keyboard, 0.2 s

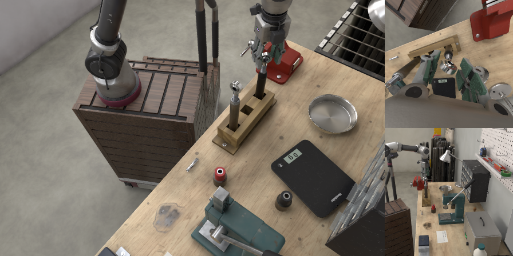R 175 697 682, 0 100 0, 96 0 26, 48. Camera 950, -6 84 53, 100 7 0

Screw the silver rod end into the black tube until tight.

> q23
